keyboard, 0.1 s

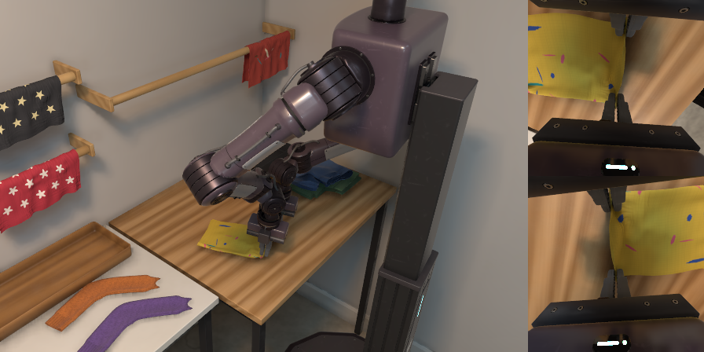R 63 989 1225, -6 100 -2, -96 -5 27, 4. L 29 991 1118, -6 99 11, 96 9 -28, 4. Base. Camera 1822, 1 54 84, 100 -3 0

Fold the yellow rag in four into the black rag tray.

R> a1 r4 z2 L> a1 r4 z2
